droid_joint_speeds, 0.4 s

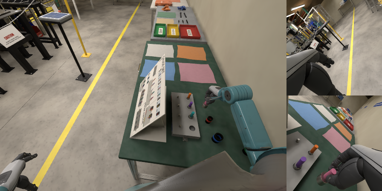R joints -8 26 27 112 19 -72 16, 380 -509 962, 6 -4 -100, 87 -50 7, 5, tips 15 36 124, 22 60 125, 4 52 124. L joints -31 32 6 134 8 -53 30, 332 332 952, 20 2 -98, -97 -10 -20, 96, tips 15 12 123, 21 -106 124, 4 -106 125. Torso joints 438. Base. Head -20 49. Camera 105 -27 1492, 62 -23 -75, -35 -94 0

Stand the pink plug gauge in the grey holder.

[-0.39, -0.20, 0.10, 0.49, -0.01, -0.05, 0.03, 1.00, 0.000, 0.004, 0.000, -0.001, -0.003, 0.000, 0.000, 0.000, 0.000, 0.00, 0.00, 0.00, 0.00, 0.00, 0.00, 0.00, 0.00, 0.000, 0.000, 0.000, 0.000, 0.000, 0.000, 0.000, 0.000, 0.000, 0.000, 0.000, 0.000, 0.000, 0.00, 0.00]
